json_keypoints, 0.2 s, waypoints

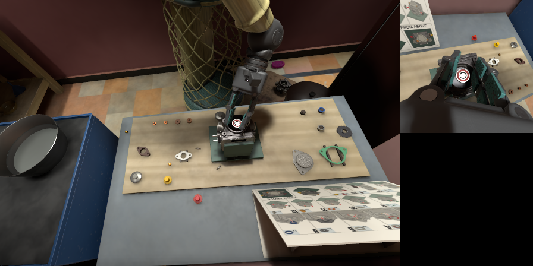R 627 -578 184, 19 -68 -71, -97 -26 0, 34. Camera 785 -843 670, -39 29 -87, 74 67 -10
{"arm": {"points": [604.6, -496.0, 269.0, 653.1, -570.9, 184.3, 600.7, -584.9, 184.1]}}

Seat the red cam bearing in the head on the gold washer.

{"arm": {"points": [604.3, -494.9, 273.7, 658.7, -568.3, 189.1, 594.5, -585.5, 188.8]}}
